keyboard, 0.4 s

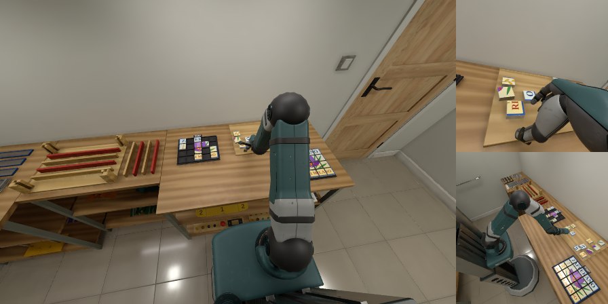R 121 740 647, -31 92 25, 41 -10 91, 39, tips 15 10 124, 15 84 126, 6 43 74. Base. Head -8 51. Camera 796, 0 78 63, 100 0 0

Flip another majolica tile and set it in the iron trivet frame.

> d105 f7 w23 i3 e19 j10
